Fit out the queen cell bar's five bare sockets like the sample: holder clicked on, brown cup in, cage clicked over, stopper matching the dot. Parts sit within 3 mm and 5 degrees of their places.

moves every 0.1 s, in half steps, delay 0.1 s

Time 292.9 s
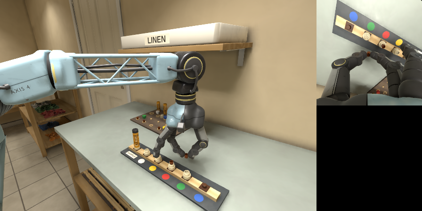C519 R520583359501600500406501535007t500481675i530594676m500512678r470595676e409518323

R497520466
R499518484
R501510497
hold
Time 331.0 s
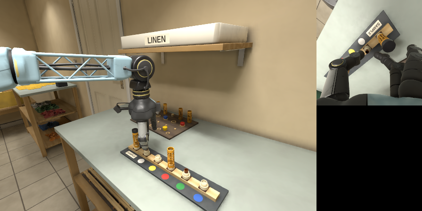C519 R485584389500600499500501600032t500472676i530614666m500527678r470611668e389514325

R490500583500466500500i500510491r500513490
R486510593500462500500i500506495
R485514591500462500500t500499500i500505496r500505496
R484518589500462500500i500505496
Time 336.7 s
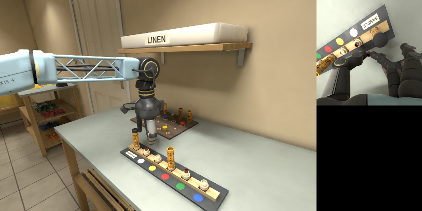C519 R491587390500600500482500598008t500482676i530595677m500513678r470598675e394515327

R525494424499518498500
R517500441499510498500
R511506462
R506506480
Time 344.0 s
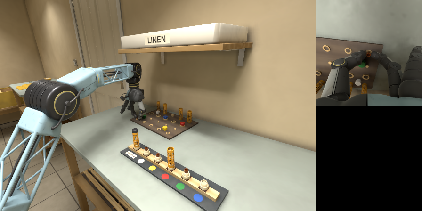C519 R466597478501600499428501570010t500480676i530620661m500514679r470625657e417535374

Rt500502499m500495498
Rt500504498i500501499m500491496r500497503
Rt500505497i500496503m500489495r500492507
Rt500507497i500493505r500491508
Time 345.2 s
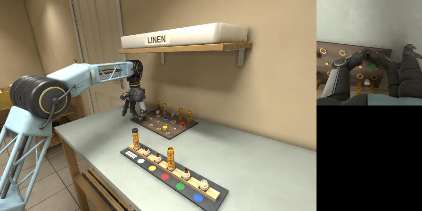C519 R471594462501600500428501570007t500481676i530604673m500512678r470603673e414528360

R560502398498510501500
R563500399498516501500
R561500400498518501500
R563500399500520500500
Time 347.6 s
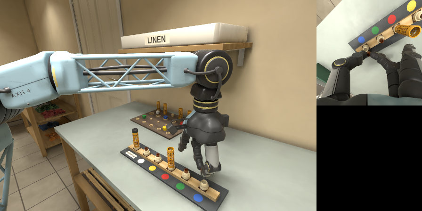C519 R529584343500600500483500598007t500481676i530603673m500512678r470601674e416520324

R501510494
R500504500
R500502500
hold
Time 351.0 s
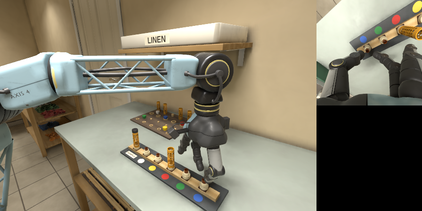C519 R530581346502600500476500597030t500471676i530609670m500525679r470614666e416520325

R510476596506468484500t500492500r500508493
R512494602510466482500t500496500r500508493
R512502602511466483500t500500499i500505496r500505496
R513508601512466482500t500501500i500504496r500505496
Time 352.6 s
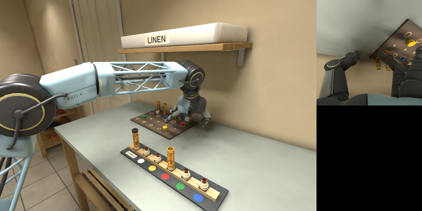C519 R540584427515587548407496537048t500463676i530624657m500534678r470622659e431528336

R510478599521466496500
R512484595521470499500
R510486592518474498500
R509492576512482500500
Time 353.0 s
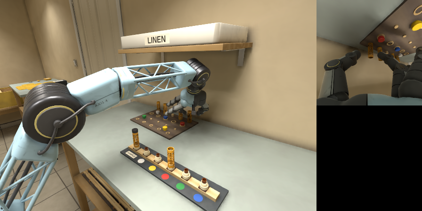C519 R541580447505579561401494515048t500463676i530624657m500534678r470622659e444537342

R507496558
R503498534504498499500
R502500518
hold
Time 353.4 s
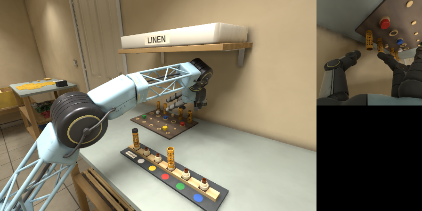C519 R542579458501577564401494509048t500463676i530624657m500534678r470622659e449542346

R499504503
hold
R500500500
hold
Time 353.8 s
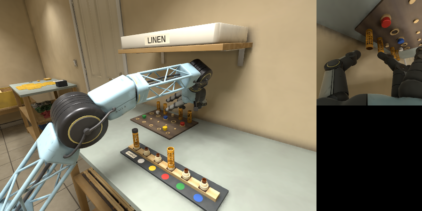C519 R542579458501576564401494509048t500463676i530624657m500534678r470622659e449542346

hold
hold
R497518499t500504500m500497500r500502498
R496536501t500505500m500496500
R497544499t500505500m500496500
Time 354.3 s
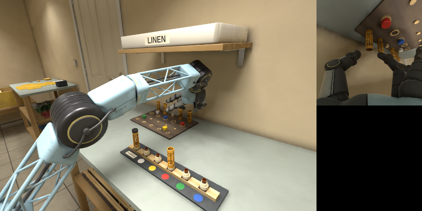C519 R542583458501577564401494509043t500466676i530624657m500532678r470621660e449541346

R499536498t500505500m500496500r500503497
R499524498t500505500m500496500
R500512500t500505500m500496500
R500504500t500505500m500496500
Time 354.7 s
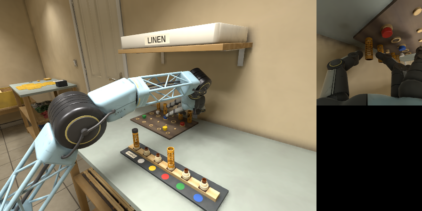C519 R542588458501576564401494509033t500471676i530624657m500528678r470621661e448541344

Rt500505500m500496500
Rt500505500m500496500
Rt500505500m500496500
Rt500505500m500496500
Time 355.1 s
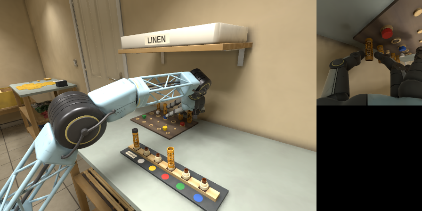C519 R542588458501576564401494509022t500477676i530624657m500523678r470621661e448541344

Rt500505500m500496500
Rt500506498i500499501m500492498
Rt500519492i500495505m500471487r500501499
Rt500531483i500493506m500454473r500497502
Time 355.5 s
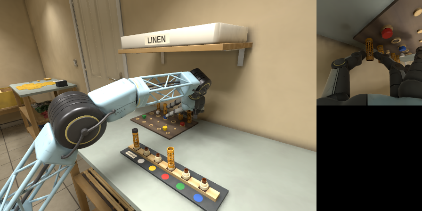C519 R542588458501576564401494509018t500480676i530623658m500521678r470620661e448541344

R498490501t500534481i500493506m500450468r500494505
R497474502t500534481i500492506m500449468r500493505
R490460492i500492506r500495503
R484460472i500492506r500496503
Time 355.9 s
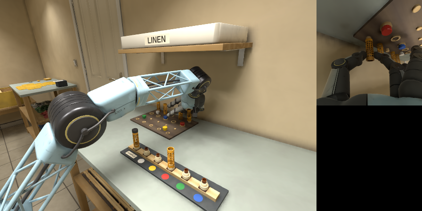C519 R541584458501577564401494509016t500482675i530614666m500521677r470611668e448540345

R477466443500502500500t500533482i500492505r500493504
R472476418500504500500i500492505r500493504
R469480398500506500500r500497502e431444442
R470482388498506501500i500494503r500496502
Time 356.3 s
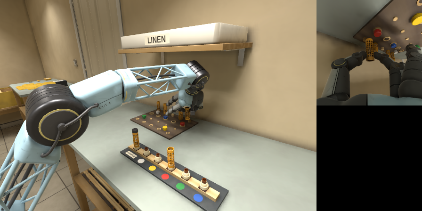C519 R536579443503576565401495511016t500482675i530605672m500521677r470604672e437531335

R474478388498506501500
R482472388498506501500i500496502r500497501
R485464390498506501500i500495502m500449467r500497501
R488460393498506501500r500496502
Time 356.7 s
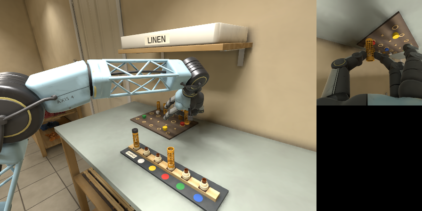C519 R532573421506576564401495516016t500482675i530599674m500521677r470601674e424523325

R484458396498506501500i500496502r500495502e444478480
R477458395498506501500e437478488
R462462401498506501500i500498501r500497501e427476490
R446472406498506501500e416474488
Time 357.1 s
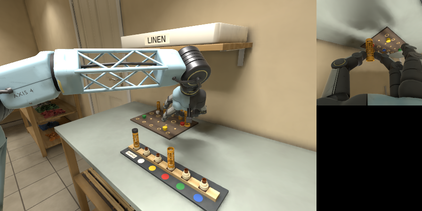C519 R527565400509576564402494521016t500482675i530596676m500521677r470595676e410518321

R427488421498506501500
R410506439498506501500
R397520455498506501500
R392530470498506501500
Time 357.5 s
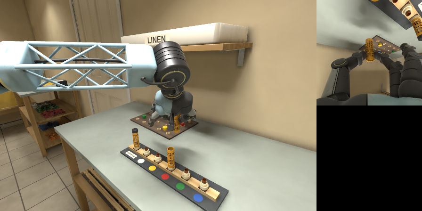C519 R510566387512576564403494525016t500482675i530594677m500521677r470595676e388514318

R396534480498506501500
R406536487498504501500e403500487
R422532494498502501500
R440526499
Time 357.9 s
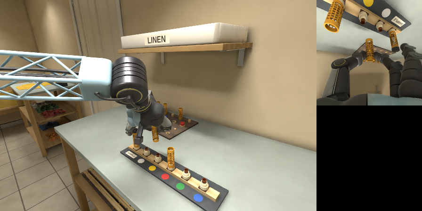C519 R491573384515576563404495529016t500482675i530594677m500521677r470595676e368513316

R461518499
R478510500
R490506499
hold
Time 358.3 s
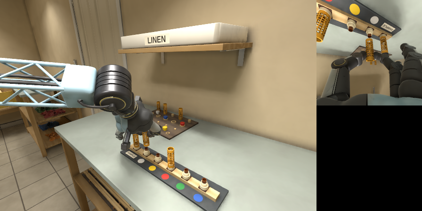C519 R485575383515577563404495529016t500482675i530594677m500521677r470595676e363514315

hold
hold
R501508502
R501516502
R501518502
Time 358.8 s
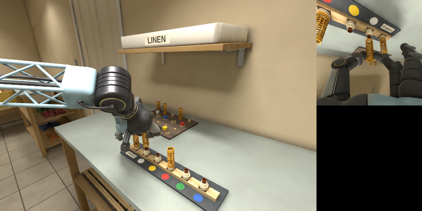C519 R485577384514577563404494529016t500482675i530594677m500521677r470595676e363514315

R502512499500502500500
R502514499
R499520498
R500524500
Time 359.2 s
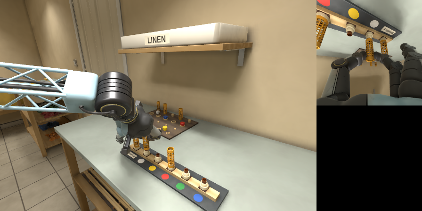C519 R485580384515577562405494529016t500482675i530594677m500521677r470595676e363514315

R500522500
R501520502
R499520503
R501526504
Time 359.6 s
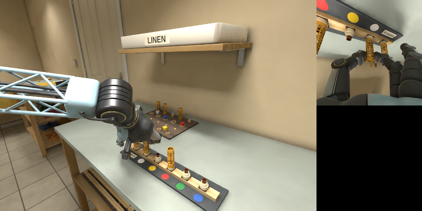C519 R485583384515576563405495530015t500482674i530594677m500521677r470595676e363513315

R502528503
R501528504m500449469
hold
hold
R501514502t500528486i500498500m500455475r500498501
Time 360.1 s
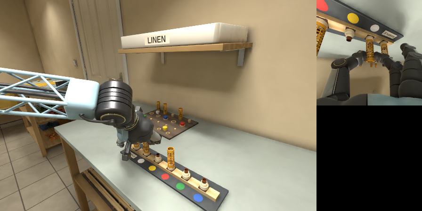C519 R485583384515576563405495530015t500482674i530594677m500521677r470595676e363513315

R501502502t500523490i500496501m500461481r500495502
R501500502t500518492i500494502m500468486r500493503
Rt500513495i500493503m500476491r500492503
R501500502t500508498i500495502m500485495
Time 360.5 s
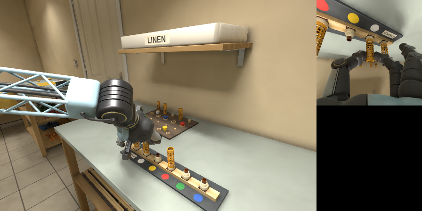C519 R485583383515577563405494530016t500482674i530590678m500521677r470590678e364514315

R501498502t500505499i500500501m500490497r500500499
R499496503t500504499i500505498m500493498r500505498
R499494503t500504499i500509496m500494498r500509496
Rt500503499i500511495m500495499r500512495
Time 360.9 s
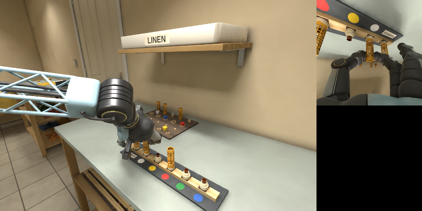C519 R485583383515577562405494530018t500480676i530590678m500522678r470589678e363514315

Rt500503499i500513494m500496499r500513494
Ri500512494r500513494
Rt500502499i500511494m500497499r500511494
Ri500509495r500509495
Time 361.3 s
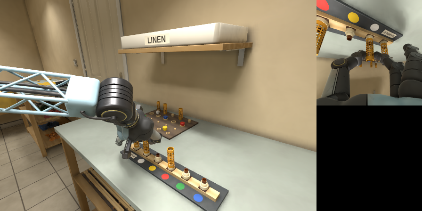C519 R485582383515577562405494530019t500479676i530604672m500522678r470605671e364514315

Ri500507495r500507496
Ri500506496r500506496
R500488500t500501500i500501499m500499500r500500499e498500508
R500472500t500501500i500497502m500500501r500496502
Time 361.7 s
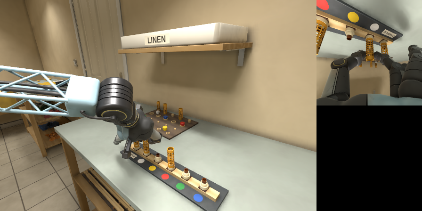C519 R485582384515577562405494529020t500479676i530613666m500522678r470613666e363514315

R501456502t500499500m500501500
R503448505
R512444518t500498500m500501499
R526440536t500494500i500506496m500504500r500506496
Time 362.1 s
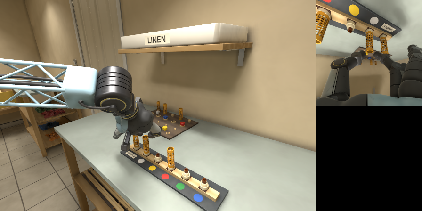C519 R486573384515577562405494530022t500478676i530610668m500523678r470610668e364513316

R542452554t500491500i500510493m500507500r500510493
R558474567500502500500t500489500i500512491m500510500r500511492
R566500579502506499500t500489500i500509493m500509500r500509493
R566518586503510501500m500505500r500506495
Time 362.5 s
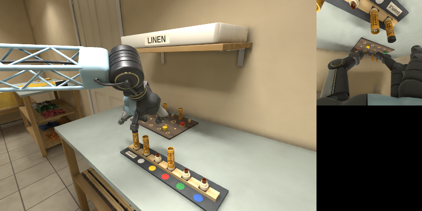C519 R495565395515577562405494530039t500469676i530620661m500531678r470619661e377513318

R562526588502510499500i500503497
R559528590502510499500r500502498
R554528594502510499500i500501499
R549526597502512499500
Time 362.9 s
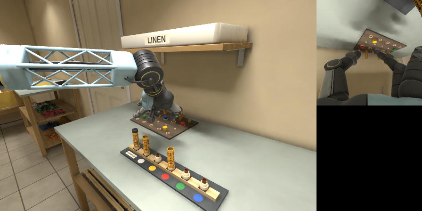C519 R507570413519577561407494537048t500463676i530621660m500534678r470624657e392514322

R546524599502512499500
R542520601501512497500i500504497
R542518604501510497500
R540516605502510499500i500501498
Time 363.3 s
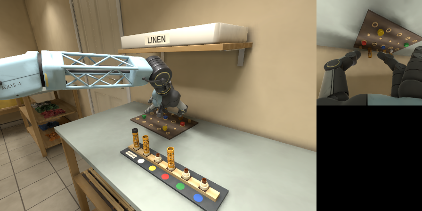C519 R518575436524577559411494544048t500463676i530624657m500534678r470624657e407518330

R539516604502510499500
R537514605503510498500
R532514601502510496500i500501500
R530512593502510499500i500500501
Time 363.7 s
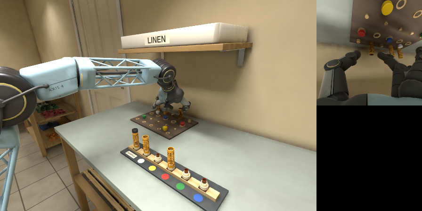C519 R526577456528577557414494550048t500463676i530625656m500534678r470624657e419524341

R523510576i500500501
R520508556502504499500
R514506536
R505502523i500501499
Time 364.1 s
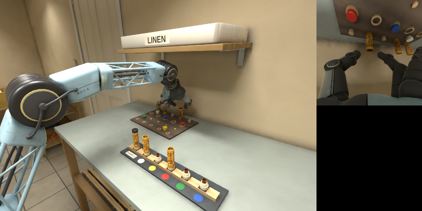C519 R530579469530577557415494553048t500463676i530624658m500534678r470624657e426529350

R504502509
hold
R500500500
hold
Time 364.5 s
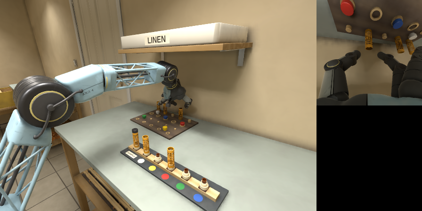C519 R530579470530577557415494553048t500463676i530623658m500534678r470624657e427529351

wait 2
R500518500t500504500m500496500
R500534500t500505500m500495500
R503544501t500505500m500495500
R502536499t500505500m500495500
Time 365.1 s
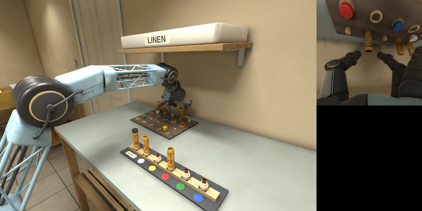C519 R530585470530577557415494553040t500467676i530623658m500530678r470624657e427529350

R502524499t500505500m500495500
R499512498t500505500m500495500
R500504500t500505500m500495500
R500502500t500505500m500495500
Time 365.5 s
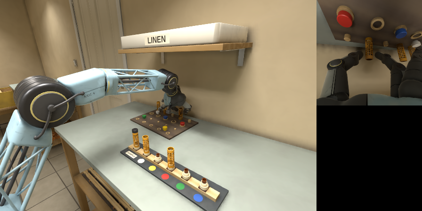C519 R530588470530577557415494553030t500472676i530623658m500525678r470624657e427529350

R500502500t500505500m500495500
Rt500505500m500495500
Rt500505500m500495500
Rt500506498i500501499m500490496r500499501
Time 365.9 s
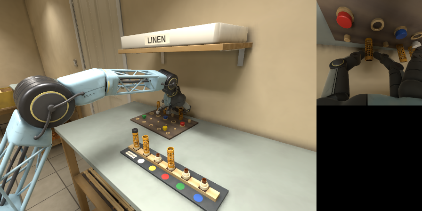C519 R530589470530577557415494553021t500477676i530623658m500521679r470624657e427530350

Rt500519492i500498502m500470485r500496504
R500490500t500531484i500494505m500453471r500493506
R500474500t500535481i500491507m500450467r500492506
R498460489i500491507m500449467r500492506
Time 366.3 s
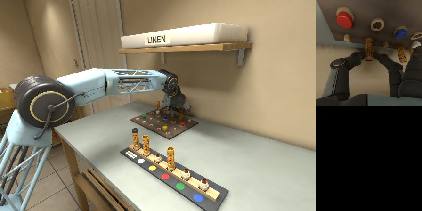C519 R530587470530577557415494553016t500479675i530619662m500518677r470620661e427529350

R496456469500504500500i500494505r500492506
R492458441500512500500i500497502r500492505
R489466417500520500500r500492505
R487472399500528500500i500498501r500492505
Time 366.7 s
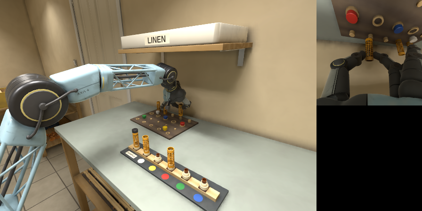C519 R529579462533576555418494557016t500479675i530609670m500518677r470609668e420525344

R485482390500532500500i500497502r500492505
R484490388498534501500i500497502r500492505
R485496390498534501500i500497502r500492504
R487502392498534501500
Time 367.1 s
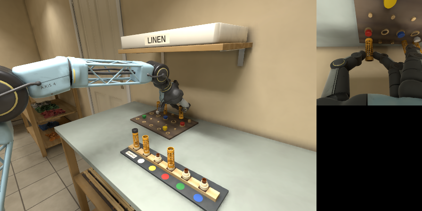C519 R527576440545576547433494574016t500480675i530606671m500518677r470600674e404518335

R485508390498534501500
R485512390498534501500r500497501
R487514392498534501500
R487514392498534501500
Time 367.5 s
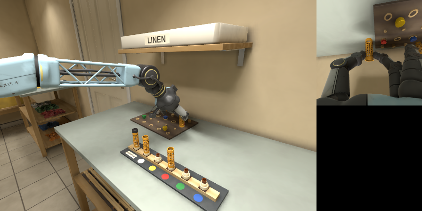C519 R524578418554576535452494587016t500480675i530605672m500518677r470595676e391514326

R487512392498534501500
R487506392498534501500
R488500391498534501500
R488492391498534501500
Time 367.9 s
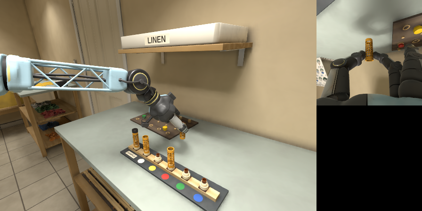C519 R522580396561576522474493596016t500480675i530605672m500518677r470594676e381513319

R487486392498534501500
R488480393498534501500
R490474394498534501500
R491474398498532501500
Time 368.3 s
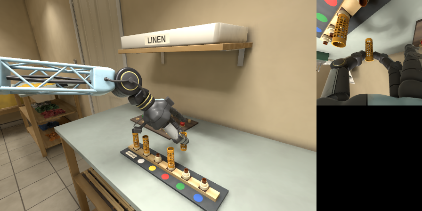C519 R519577373564576507497493600016t500480675i530605672m500518677r470594676e372513314

R491478406498528501500
R492490422498520501500
R494504444
R497514466
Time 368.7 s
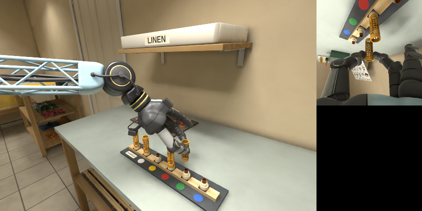C519 R517574355564577496513493599016t500480675i530605672m500518677r470594676e367513311

R497512485
R501508497
hold
R500502500
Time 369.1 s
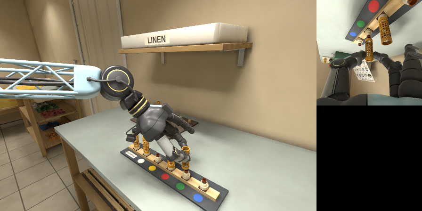C519 R517576353564577496513494599016t500480675i530605672m500518677r470594676e366513311

hold
hold
hold
R504502499
R507506500
